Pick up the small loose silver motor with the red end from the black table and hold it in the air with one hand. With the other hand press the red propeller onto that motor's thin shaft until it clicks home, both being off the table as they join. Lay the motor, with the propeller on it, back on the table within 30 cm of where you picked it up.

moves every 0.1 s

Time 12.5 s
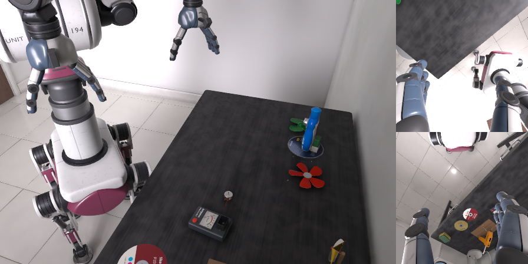C537 R426588395500600500590500544126t500425645i523574647m500574647r477574647e350509405 L496599486500600500410500456126t500576645i523426647m500426647r477426647e433494473

hold
R500503499 L500503500
R501511499501500500500e502509495 L500510499501500500500e505504504
R501521498e503516491 L501519498501500501500e506512500
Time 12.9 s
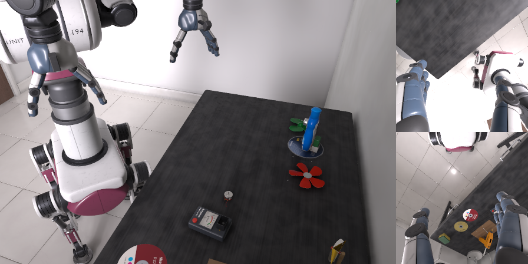C537 R426591395500600501590500544126t500425645i523574647m500574647r477574647e350510404 L496602486500600501410500456126t500576645i523426647m500426647r477426647e434494473

R501528498501500501500e503521489 L501526498501500501500e505526483
R501531497501500501500e503521488 L502534495504500502500e509535467
R500527499e502520488 L503536493506500502500e513536464
R500521500e501517489 L504534494506500503500e514533468
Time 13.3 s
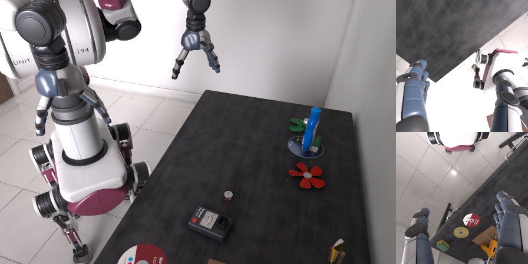C537 R426603394499600502590500544126t500425645i523574647m500574647r477574647e351519399 L497614484497600506410500456126t500576645i523426647m500426647r477426647e439507462

R500518501e500516491 L503531495506500503500e512532471
R500519501e501516490 L503533494506500503500e513535470
R500519500e500516491 L503535493507500503500e514537468
R500516501e499515492 L503533494507500503500e513536469
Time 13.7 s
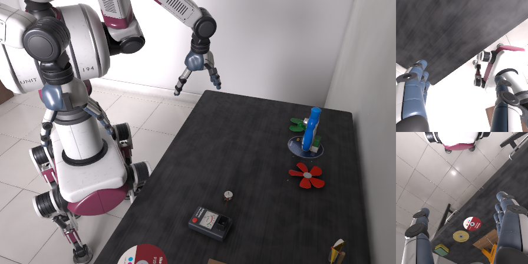C537 R426612394499600502590500544126t500425645i523574647m500574647r477574647e352526395 L499631482492598517410500456126t500576645i523426647m500426647r477426647e445522449

R499509503499500499500e497512495 L502524496505500502500e507531476
R498501503498500499500e495506498 L500511499502500501500e502517487
R498497502 Le500505497
hold
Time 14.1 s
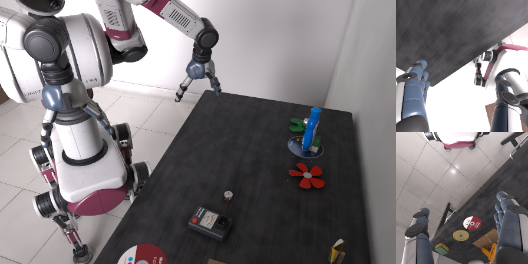C537 R426612395500600500590500544126t500425645i523574647m500574647r477574647e350529394 L499635481490598520410500456126t500576645i523426647m500426647r477426647e447530443

hold
hold
hold
Li500496498r500496498
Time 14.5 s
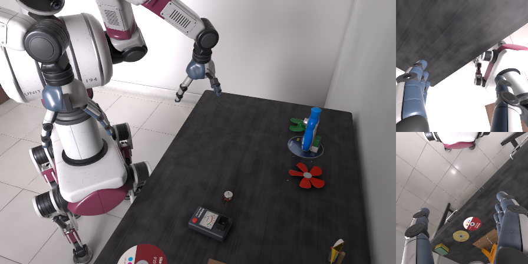C537 R426613395500600500590500544126t500425645i523574647m500574647r477574647e350529394 L499635481490598520410500456126t500576645i523426647m500426647r477426647e447530443

Li500487494r500487494
Li500481490r500481490
Li500477486r500477486
L500500500i500485490r500485490
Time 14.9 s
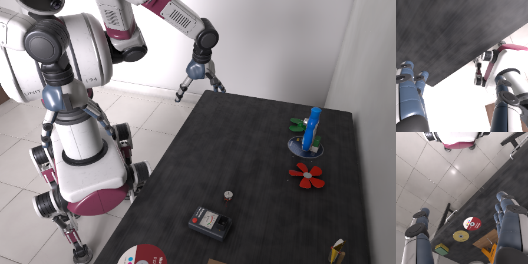C537 R426613395500600500590500544126t500425645i523574647m500574647r477574647e350529394 L499635481490598520410500456126t500576645i523404635m500426647r477404635e447530443

Li500490492r500490492
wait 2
Li500498498r500498498
Ri500504498r500504498
Ri500513494r500513494
Ri500518490r500518490 Li500497497r500497497
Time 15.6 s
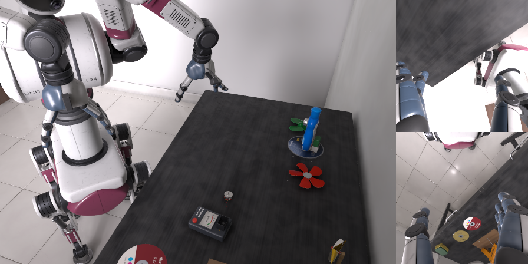C537 R426613395500600500590500544126t500425645i523576646m500574647r477576646e350529394 L499635481490598520410500456126t500576645i523399631m500426647r477399631e447530443

Ri500523485r500523485
Ri500516489r500516489
Ri500511492r500511492
hold
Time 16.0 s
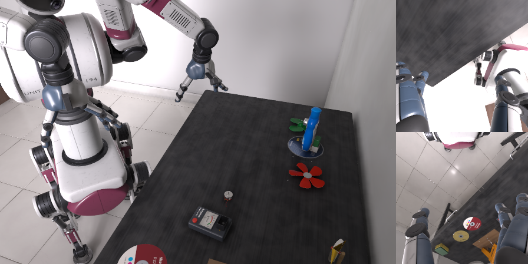C537 R426613395500600500590500544126t500424645i523601630m500574647r477601630e350529394 L499635481490598520410500456126t500576645i523399631m500426647r477399631e447530443

hold
hold
L501501499501502501500
L503503495502506503500e506501500
L506507489502512507500e514499502
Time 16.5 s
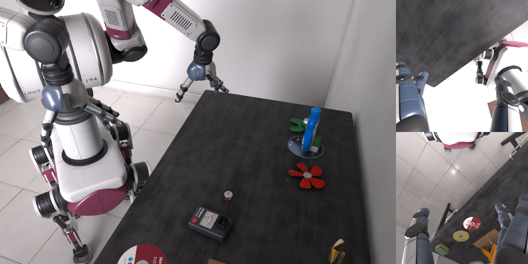C537 R426613395500600500590500544126t500424645i523602629m500574647r477602629e350529394 L500636480488597522408498461126t500576645i523399631m500426647r477399631e448531443

L509511482503519510500e521499504
L511515474503526512500e525501504
L514518463502531514500e531501506
L516520453499535514500e536503508
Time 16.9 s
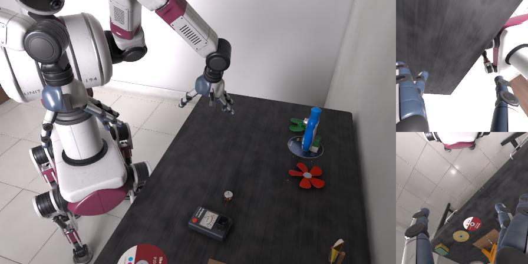C537 R426613395500600500590500544126t500424645i523602629m500574647r477602629e350529393 L505642467481593532402480500126t500576645i523399631m500426647r477399631e459531444

R501500500 L516520442496538513500e538504510
L515517432493539510500e538505512
L515512423489538507500e538506514
L514504418485535504500e537507516
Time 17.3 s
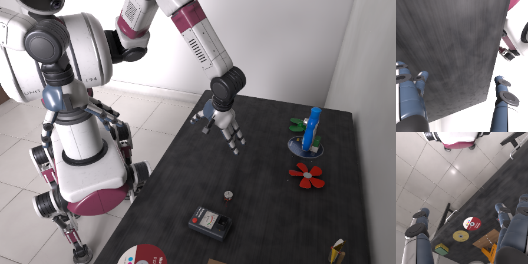C537 R426613395500600500590500544126t500424645i523602629m500574647r477602629e350529394 L512649437487594531421471555126t500576645i523399631m500426647r477399631e475534449

L514495418483531502500e534507517
L513487422482526499500e531508516
L513481431482520497500e527508515
L513478444484515497500e521506514
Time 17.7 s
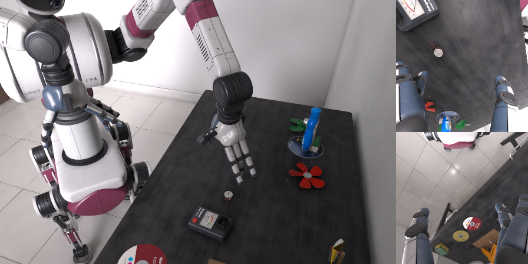C537 R426613395500600500590500544126t500424645i523602629m500574647r477602629e350529394 L518643406497599511446489583126t500576645i523399631m500426647r477399631e487538455

L511479458487510497500e516505511
L508484473491506497500e510502509
L504492488
L501498496498501500500
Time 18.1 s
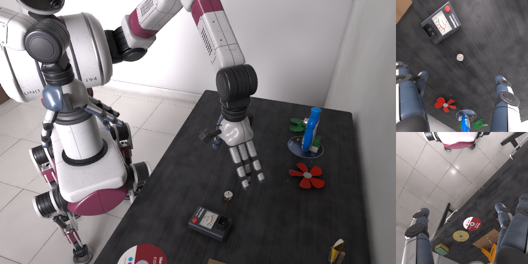C537 R426613395500600500590500544126t500424645i523602629m500574647r477602629e350529394 L521637396500600501453499588126t500576645i523399631m500426647r477399631e492539458

hold
L500501501
hold
hold
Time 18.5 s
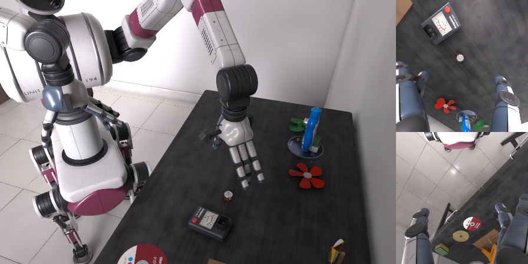C537 R426613395500600500590500544126t500424645i523602629m500574647r477602629e350529394 L521637396500600500453500588126t500576645i523399631m500426647r477399631e492539458

R506503498497496494500t500504500m500496500e495504494 L500505499t500496500i500498498m500504500r500498498
R513505495495492489500t500512500m500488500e489508487 L500510499t500488500m500512500
R516506494494490486500e489514481 L499513498m500512500
R517506495493490485500t500510499m500490499e489512484 L500512498t500490499m500511499
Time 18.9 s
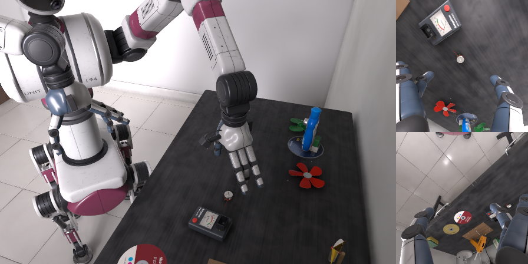C537 R431615393516599494583490555109t500435645i523602629m500562647r477602629e347532389 L521642395500600500453500588109t500565645i523400632m500438647r477400632e493541457

R517507495493489484500t500508499m500489499 L500512499t500492499m500511499
R517507494493489484500t500507500m500489500 L500512499t500493500m500512500
R517507494493490485500t500506500m500488500 L500513499t500494500m500513500
R517507494493490485500t500507500m500487500e493508491 L500512499t500494500m500513500
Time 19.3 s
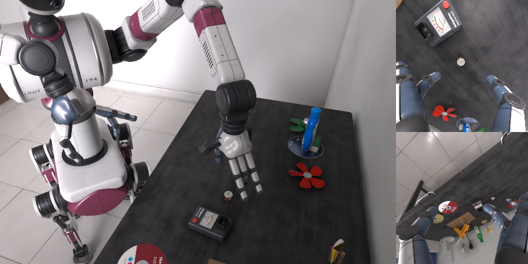C537 R438617391536592489572480567091t500442645i523602629m500550647r477602629e344535386 L521646395500600500453500588090t500558645i523400632m500451646r477400632e494543455

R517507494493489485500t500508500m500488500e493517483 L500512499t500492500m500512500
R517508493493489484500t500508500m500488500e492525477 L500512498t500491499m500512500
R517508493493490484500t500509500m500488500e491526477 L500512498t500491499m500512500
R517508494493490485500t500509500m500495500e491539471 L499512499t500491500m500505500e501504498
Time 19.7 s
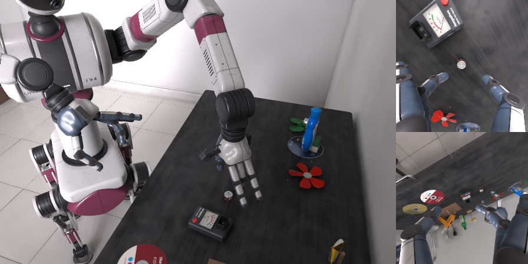C537 R447621388560579488553472580065t500452645i523602629m500534647r477602629e341544377 L521652394500600500453500588064t500548645i523400632m500467646r477400632e495546452

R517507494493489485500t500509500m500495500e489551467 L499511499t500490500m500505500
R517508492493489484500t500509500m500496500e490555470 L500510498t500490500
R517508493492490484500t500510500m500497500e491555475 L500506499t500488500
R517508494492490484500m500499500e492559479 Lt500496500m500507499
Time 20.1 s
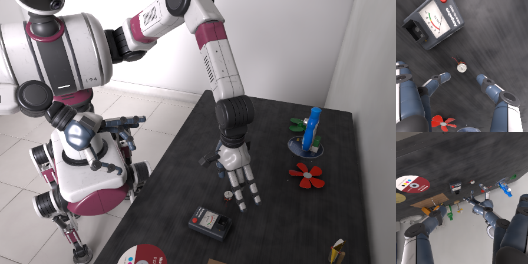C537 R454624386576565491535471589052t500460645i523602629m500531647r477602629e338566365 L521655393500600500453500588051t500538645i523400632m500470646r477400632e495548451

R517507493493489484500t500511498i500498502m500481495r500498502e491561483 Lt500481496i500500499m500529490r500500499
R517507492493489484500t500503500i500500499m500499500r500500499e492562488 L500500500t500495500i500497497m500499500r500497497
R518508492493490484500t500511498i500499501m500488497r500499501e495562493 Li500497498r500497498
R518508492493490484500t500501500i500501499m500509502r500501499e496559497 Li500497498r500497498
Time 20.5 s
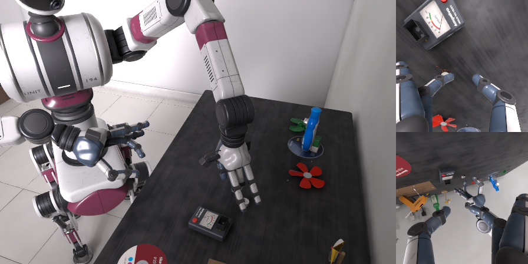C537 R463627383590543500512475596033t500470644i523600631m500521645r477600631e335591359 L521655393500600500453500588038t500530644i523400632m500474646r477400632e495548451

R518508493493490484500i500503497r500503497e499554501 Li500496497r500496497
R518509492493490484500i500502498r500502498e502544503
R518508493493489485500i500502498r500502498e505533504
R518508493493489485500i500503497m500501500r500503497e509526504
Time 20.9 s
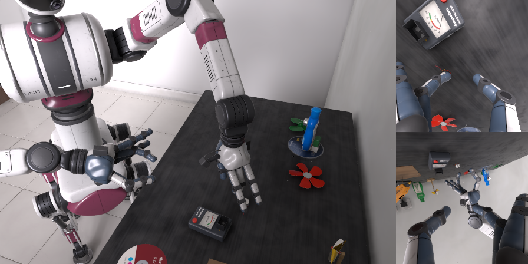C537 R471629380597522511492485599043t500469645i523601631m500530647r477601631e336609360 L521655393500600500453500588043t500531645i523398629m500471646r477398629e495548451

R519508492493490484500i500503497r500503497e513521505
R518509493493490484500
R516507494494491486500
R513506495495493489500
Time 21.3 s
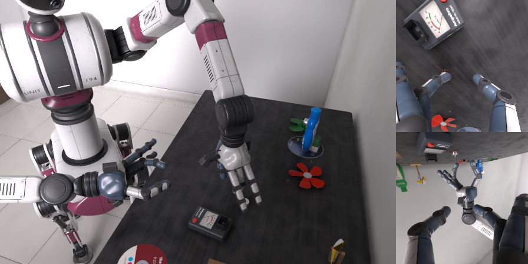C537 R478632378597503524476497597043t500469645i523600631m500530647r477600631e343616362 L521655393500600500453500588043t500531645i523397629m500471646r477397629e495548451

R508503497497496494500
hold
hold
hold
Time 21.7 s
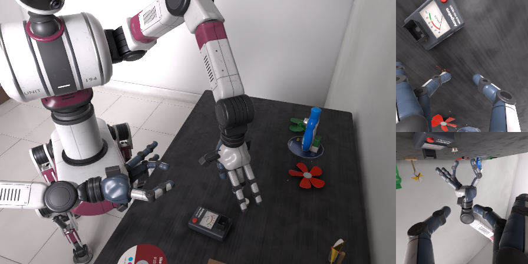C537 R480633377596500526474500596043t500469645i523600631m500530647r477600631e345617363 L521655393500600500453500588043t500531645i523397629m500471646r477397629e495548451

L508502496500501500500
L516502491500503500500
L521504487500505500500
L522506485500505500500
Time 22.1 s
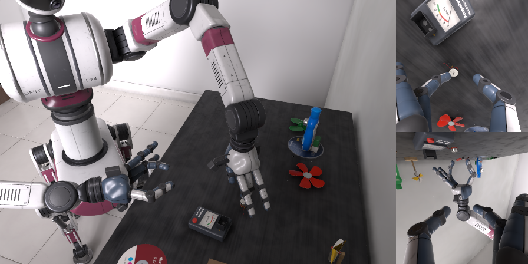C537 R480633377597500526474500597043t500469645i523600631m500530647r477600631e345617363 L528656389499600500457500590043t500531645i523397629m500471646r477397629e498553449

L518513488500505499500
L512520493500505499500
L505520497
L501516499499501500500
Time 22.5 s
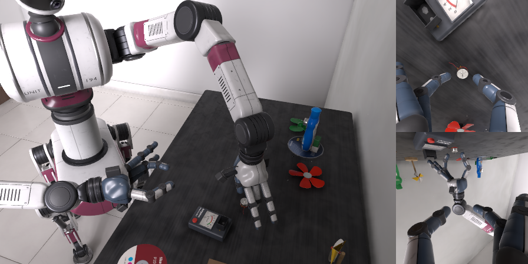C537 R480633377597500526474500597043t500469645i523600631m500530647r477600631e345617363 L532663387500600501462499593043t500531645i523397629m500471646r477397629e500562446

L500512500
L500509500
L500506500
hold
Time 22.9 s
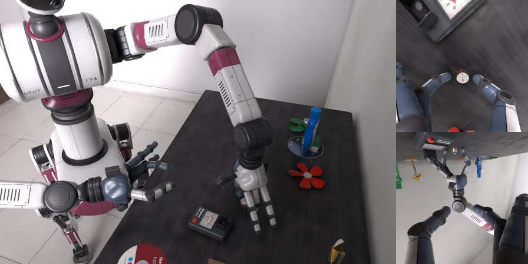C537 R480633377597500526474500597043t500469645i523600631m500530647r477600631e345617363 L532667387500600500462500593043t500531645i523397629m500471646r477397629e501564445

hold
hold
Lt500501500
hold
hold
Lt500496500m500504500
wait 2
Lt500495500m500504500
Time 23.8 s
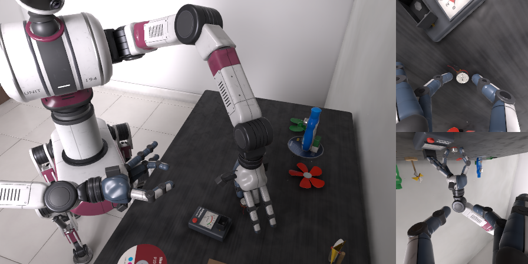C537 R479633377597500526474500597043t500469645i523600631m500530647r477600631e345617363 L532667387500600500462500593037t500529645i523397629m500474646r477397629e501564445

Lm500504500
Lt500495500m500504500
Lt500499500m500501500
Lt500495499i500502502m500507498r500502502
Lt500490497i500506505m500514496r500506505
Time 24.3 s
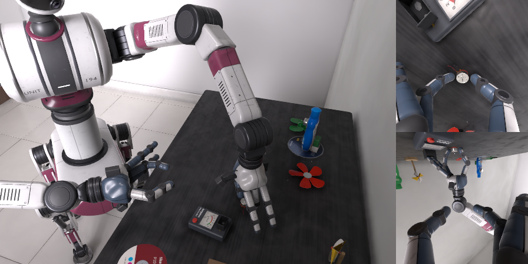C537 R479633377597500526474500597043t500469645i523600631m500530647r477600631e345617363 L532667387500600500462500593029t500526645i523397629m500479646r477397629e501564445

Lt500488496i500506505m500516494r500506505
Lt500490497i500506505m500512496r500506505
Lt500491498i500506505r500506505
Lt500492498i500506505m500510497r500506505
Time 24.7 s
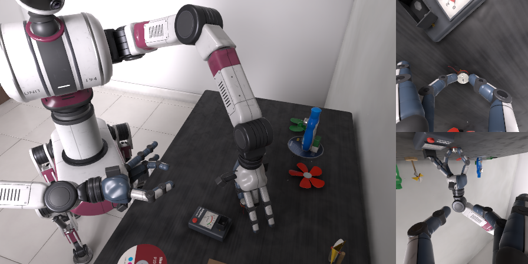C537 R480633377597500526474500597043t500469645i523600631m500530647r477600631e345617363 L532667387500600500462500593019t500521644i523404635m500484644r477404635e501564445

Lt500493499i500507505m500508498r500507505
Lt500496499m500506498
Lt500497499i500502501m500503499r500502501
Lt500499500m500502500
Lt500496499m500506498
Lt500492498i500501501m500513496r500501501
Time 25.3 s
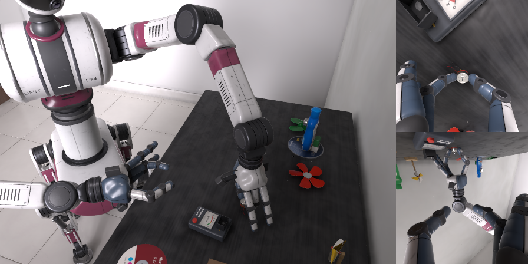C537 R479633377597500526474500597043t500469645i523600631m500530647r477600631e345617363 L532667387500600500462500593021t500521644i523411640m500483645r477411640e501564445

Lt500491497i500503502m500515494r500503502
Lt500489497
Li500501500m500515495r500501500
Li500501500r500501500
Li500502501r500502501
L500497500i500505502m500515494r500505502
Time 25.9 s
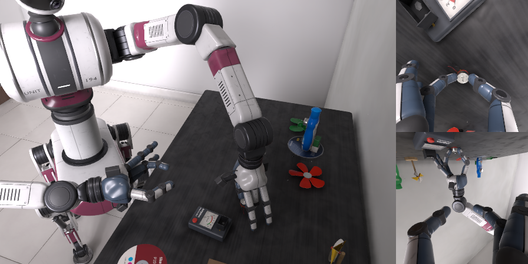C537 R479633377597500526474500597043t500469645i523600631m500530647r477600631e345617363 L532667387500600500462500593019t500521644i523414642m500484645r477414642e501564445

L500490500
R500500500 L500483500500499500500i500504502r500504502
L500480500500498500500i500504502r500504502
L500481500500494500500
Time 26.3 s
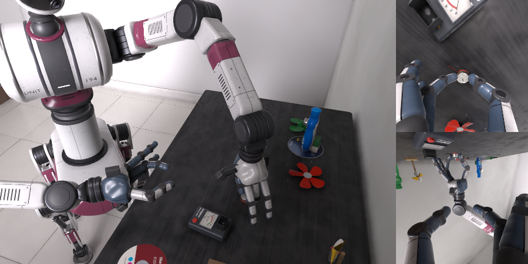C537 R480633377597500526474500597043t500469645i523600631m500530647r477600631e345617363 L532662387500600500461500592019t500521644i523419644m500484645r477419644e500560446

L500483500500487500500
L500483500500482500500
L500484500501481500500
L500484499500481500500
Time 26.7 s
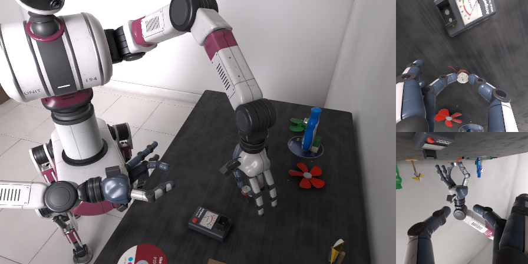C537 R480633377597500526474500597043t500469645i523600631m500530647r477600631e345617363 L532653387500600500441500581019t500521644i523422645m500484645r477422645e497556447

L500485500500481500500
L500484500500481500500
L500484500500481500500
L499484500500481500500
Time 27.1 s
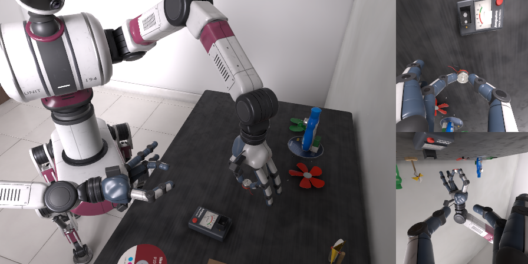C537 R480633377597500526474500597043t500469645i523600631m500530647r477600631e345617363 L532647387500600500421500561019t500521644i523422645m500484645r477422645e494552446

L499484500500481500500
L499485500500481500500
L500484500500481500500
L499484500500481500500
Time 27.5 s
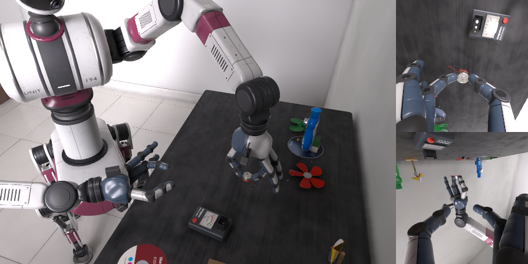C537 R480633377597500526474500597043t500469645i523600631m500530647r477600631e345617363 L532640387500600500407500536019t500521644i523422645m500484645r477422645e491548446

L498484501500481500500
L497485501500481501500
L497485501501481501500
L497485500501481500500e494494501
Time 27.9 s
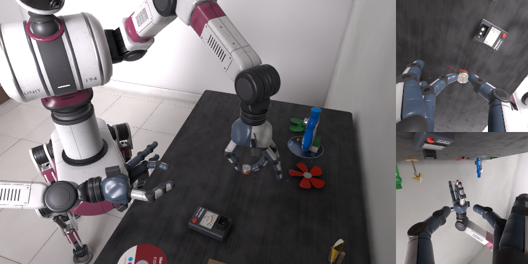C537 R480633377597500526474500597043t500469645i523600631m500530647r477600631e345617363 L531633387500600500400500508019t500521644i523422645m500484645r477422645e487545446

L497485501500481500500e493492502
R506500502 L496485501500481500500e490492500
R516500505 L494485502500481500500e487491499
R530501507 L492488502500481500500e488490502
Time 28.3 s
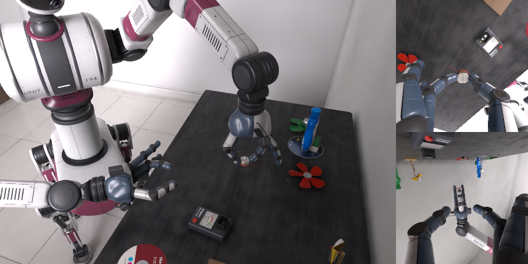C537 R483633378596500526474500596043t500469645i523600631m500530647r477600631e348618363 L529627388500600500402500479019t500521644i523422645m500484645r477422645e483541446

R542499510 L489490502500481500500
R548499513 L488492504500482500500
R550500514 L488496504501483500500
R550501513 L491499502501488500500
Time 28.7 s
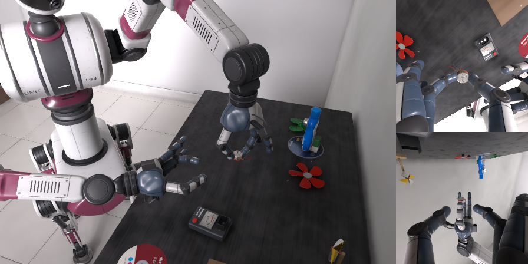C537 R502633383596500527473500596043t500469645i523600631m500530647r477600631e368617369 L524624389500600500411500454019t500521644i523422645m500484645r477422645e477537447

R549500513 L495500501
R542499511 L499500501500499500500
R531499508 L500500500
R518500504
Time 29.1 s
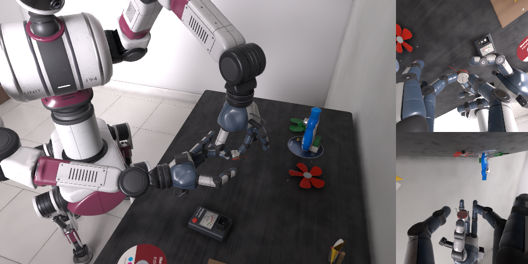C537 R519633388596500527473500596043t500469645i523600631m500530647r477600631e386615380 L523624389500600500414500450019t500521644i523422645m500484645r477422645e476536446

R507500502
hold
hold
hold
hold
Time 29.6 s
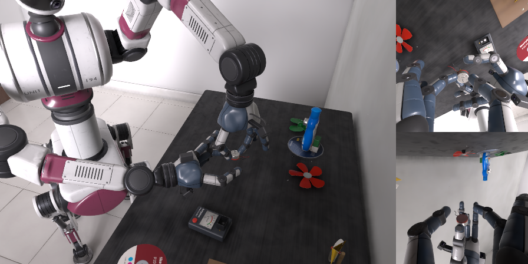C537 R521633389597500526474500597043t500469645i523600631m500530647r477600631e388615381 L523624389500600500414500450019t500521644i523422645m500484645r477422645e476537446

R500493500
R500486500500500501500
R500485500
R500489500
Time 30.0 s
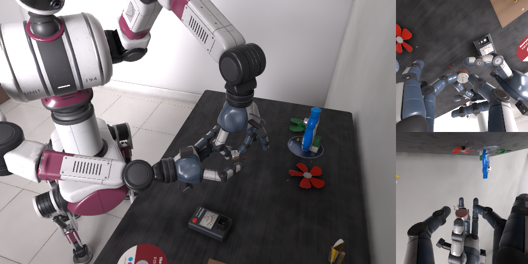C537 R521629389597501526474500597043t500469645i523600631m500530647r477600631e387611380 L523623389500600500414500450019t500521644i523422645m500484645r477422645e476536446

R500494500
hold
hold
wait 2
Rt500504500i500502498m500495500r500502498
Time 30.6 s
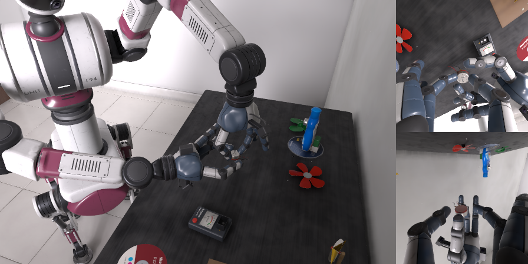C537 R521627389597501526474500597043t500469645i523600631m500529647r477600631e387610379 L523624389500600500414500450019t500521644i523422645m500484645r477422645e476537446

hold
Rt500504500m500495500
Rt500504500m500495500
Rt500504500m500495500
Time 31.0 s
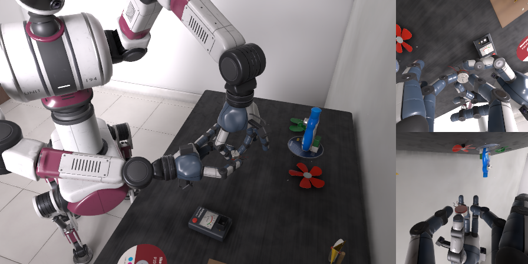C537 R521627389597501526474500597032t500474645i523600632m500523647r477600632e387610379 L523624389500600500414500450019t500521644i523422645m500484645r477422645e476537446

Rt500504500m500495500
Rt500504500m500495500
Rt500504500m500495500
Rt500504500m500495500
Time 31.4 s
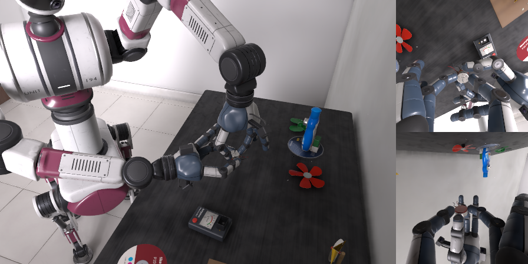C537 R521627389597501526474500597023t500477645i523600632m500518647r477600632e387610379 L523624389500600500414500450019t500521644i523422645m500484645r477422645e476537446

Rt500499500m500495500
Rt500501500m500496499
Rt500505498i500501499m500491496r500501499
Rt500510497i500497502m500487494r500497502
